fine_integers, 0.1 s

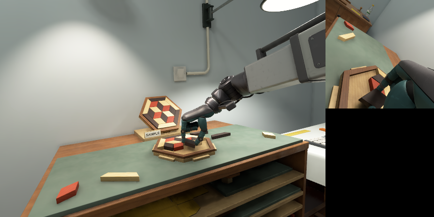R 692 -40 885, 14 15 -98, 66 72 21, 12, tips 15 22 122, 16 67 123, 7 32 71, -8 28 65, -17 31 57. Base. Camera 269 353 1077, 82 -56 -13, -57 -82 -6
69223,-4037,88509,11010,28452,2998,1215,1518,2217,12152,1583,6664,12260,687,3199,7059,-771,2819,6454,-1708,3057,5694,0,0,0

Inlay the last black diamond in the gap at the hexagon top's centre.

69353,-4051,87672,11022,28438,2987,0,1541,3261,11930,1632,5663,12038,680,3195,7040,-796,2872,6401,-1656,3126,5815,-21,-15,0
